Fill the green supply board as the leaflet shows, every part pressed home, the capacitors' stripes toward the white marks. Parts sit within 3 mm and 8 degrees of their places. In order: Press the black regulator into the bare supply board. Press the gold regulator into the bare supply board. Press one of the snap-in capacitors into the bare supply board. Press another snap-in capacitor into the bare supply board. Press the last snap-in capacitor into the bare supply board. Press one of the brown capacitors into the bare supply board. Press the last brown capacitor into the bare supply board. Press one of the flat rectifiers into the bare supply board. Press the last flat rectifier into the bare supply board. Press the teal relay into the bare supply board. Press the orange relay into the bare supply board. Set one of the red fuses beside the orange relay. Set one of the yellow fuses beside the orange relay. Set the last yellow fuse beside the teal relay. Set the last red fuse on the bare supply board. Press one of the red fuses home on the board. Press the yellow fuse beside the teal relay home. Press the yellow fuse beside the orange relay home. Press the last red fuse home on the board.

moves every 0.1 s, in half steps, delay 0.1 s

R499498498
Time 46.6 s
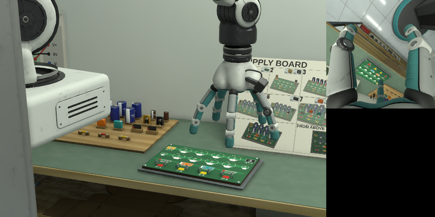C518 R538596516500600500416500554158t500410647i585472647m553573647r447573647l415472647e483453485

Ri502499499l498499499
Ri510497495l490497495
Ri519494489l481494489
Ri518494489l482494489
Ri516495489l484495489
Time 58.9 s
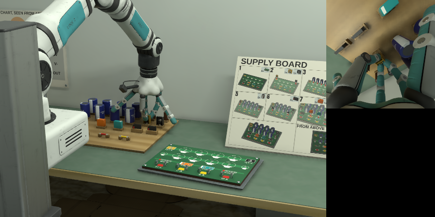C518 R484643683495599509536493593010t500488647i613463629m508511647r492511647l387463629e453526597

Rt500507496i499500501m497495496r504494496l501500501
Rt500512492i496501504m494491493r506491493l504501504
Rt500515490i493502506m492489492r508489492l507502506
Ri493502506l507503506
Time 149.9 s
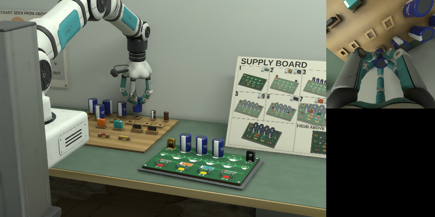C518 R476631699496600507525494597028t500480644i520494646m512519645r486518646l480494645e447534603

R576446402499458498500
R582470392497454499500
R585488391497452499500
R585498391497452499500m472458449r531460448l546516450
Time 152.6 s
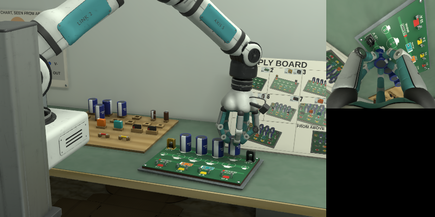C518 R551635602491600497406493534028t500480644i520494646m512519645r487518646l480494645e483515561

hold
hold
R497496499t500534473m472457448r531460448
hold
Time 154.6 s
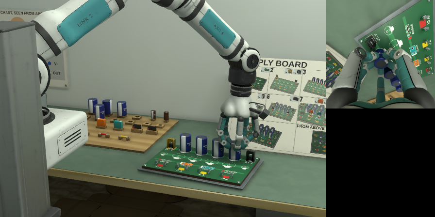C518 R551639602493600497405494532028t500480644i520494645m512519645r487518645l480494645e485518562

R497506499
R497500499
R497494499
R497492499
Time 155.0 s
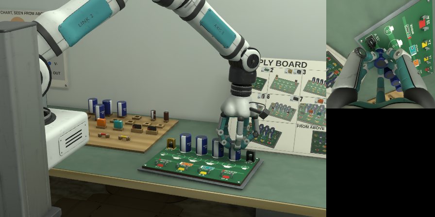C518 R551639602493600497405494532028t500480644i520494646m512519645r487518645l480494645e484517562

hold
hold
R497496499t500520488i470510479m482474480r519474480l529509480
R497498499t500501500i499500500m500499500r500499500l501500500
Rt500499500i500500501m500500501r500500501l500501500
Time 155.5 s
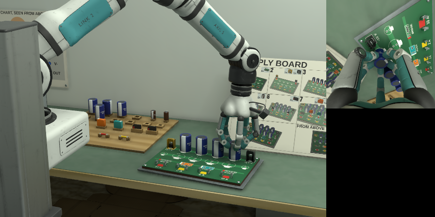C518 R551639602493600497405494532028t500479645i520494646m512519646r487518646l479493645e484517562

R499500498i500500499m500500499r500500499l500501500
Rt500500499i499500499m500500499r500500499l500500499
R497500499t500500499i500500499m500500499r500500499
R497488499t500499499i501500499m501501499r500501499l499500499
R496472500t500499499
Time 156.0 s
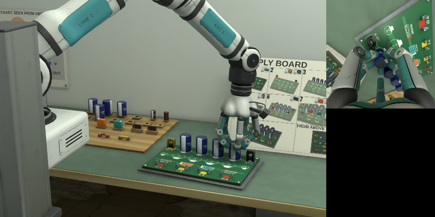C518 R551639602493600497405494532033t500477645i523493646m514521646r485520646l477493646e484517562

R488454506
R474444520500502500500
R446460544499506498500t500498502i503499501m501501501r499501501l498499501
R419484566499508498500t500497502r498502501l497499501
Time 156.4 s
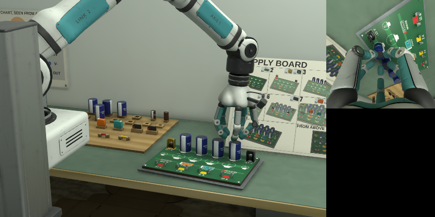C518 R549630604493600497405494532035t500476644i523493646m515522645r485521645l477493645e480512561

R403496582501508497500t500497502m502501501
R396498587501510497500l498499501
R395498588502510499500
R395498588502510499500t500499500i501499500
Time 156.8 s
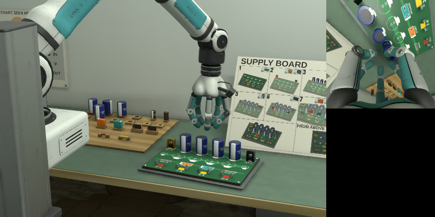C518 R529629621495600497408496538039t500473646i526492646m516523646r484522646l474492646e470507568

R394500586502510499500
R396500587501508497500
R396498587499508498500
R396498587502510499500
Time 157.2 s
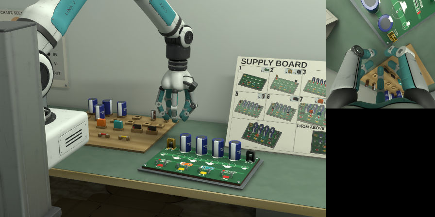C518 R506629641497600498411498545040t500472646i527491647m516523646r483523646l474491647e459506576

R396500587502510499500
R396500587502510499500
R397498589502510499500
R396498587502508499500
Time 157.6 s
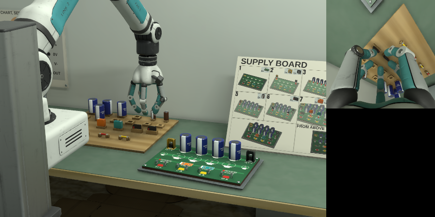C518 R480629664498600498415499552040t500472646i527491647m517523646r483523646l474491647e446510588

R396498587502508499500
R398500586502510499500
R398500586502510499500
R401500583502508499500
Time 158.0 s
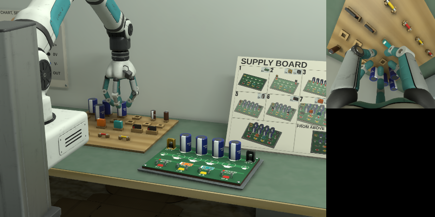C518 R457629683500600498419501558040t500472646i527491647m517523646r483523646l474491647e436519598

R418500567502508499500
R442502548502506499500
R468508525
R488512508
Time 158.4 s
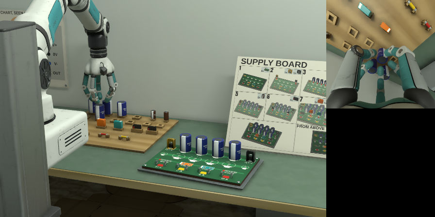C518 R442630696501600499422501562040t500472646i527491647m517523646r483523646l474491647e430527603

R500508500
hold
hold
hold
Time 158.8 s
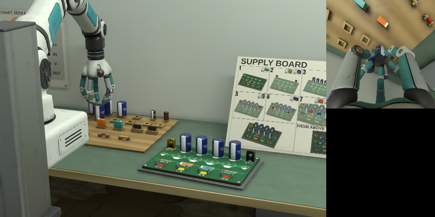C518 R440632698501600499422501562040t500472646i527491647m517523646r483523646l474491647e430529605

hold
hold
R504498495
hold
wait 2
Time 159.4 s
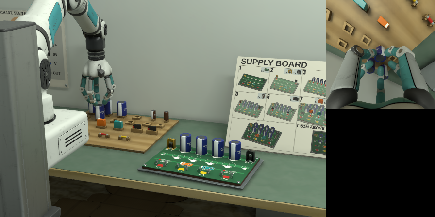C518 R441632698501600499422501562040t500472646i527491647m517523646r483523646l474491647e430529605

R502506499501502502500
R504516500503504501500
R504522500
R501522497
R501516497
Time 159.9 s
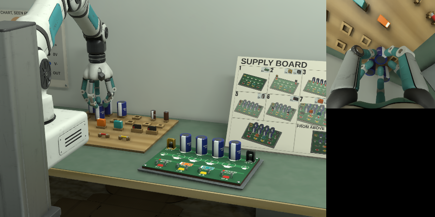C518 R441635698500600500423500564040t500472646i527491647m517523646r483523646l474491647e430531605

R501508497
hold
hold
hold
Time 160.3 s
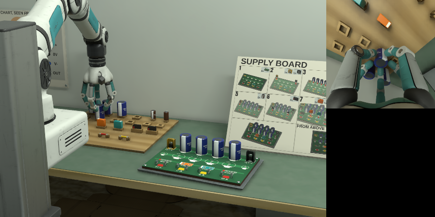C518 R441638698500600500423500564040t500472646i527491647m517523646r483523646l474491647e430532606

Rt500502500i497501500m498498500r502498500l503501500
Rt500504500i495502500m498497500r502497500l505501500
Rm497496500r502497500
Rt500504500i495502500m497496500r502497500l505502500
Rt500504500i499500500m497496500r503497500l504502500
Rm501500500r503496501l500500499
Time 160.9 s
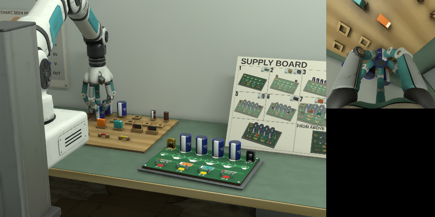C518 R441638698500600500423500564033t500476646i523492647m514520647r485520647l478493647e430532606

Rt500507496i487504493m492489493r507490494l513504493
Rt500523485i465511475m479471475r520473476l534511475
Rt500529480i459514467m475466467r524467467l540513468
hold
Rm476467469r523469470
